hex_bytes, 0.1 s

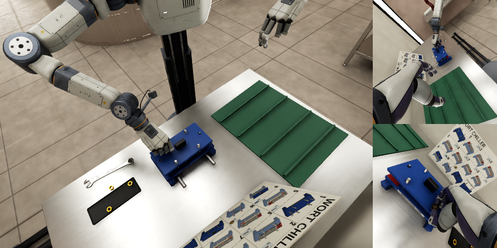R -158 659 358, -1 100 1, 78 1 -63, 5, tips 17 32 106, 18 61 107, 6 43 73, -10 40 65, -21 39 59. L 245 398 609, 0 100 0, 78 0 63, 70, tips 15 -5 125, 24 -89 125, 6 -89 125, -10 -40 66, -22 -40 59. Base. Camera 745, -9 82 57, 99 10 0

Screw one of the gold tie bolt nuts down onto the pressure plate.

8007FF7FC7F9800A2AFFF8007FA80D8027FF81280080080080080080080C8007EE80080080080080080044A800800800800800800800800800800800800800800800800800800
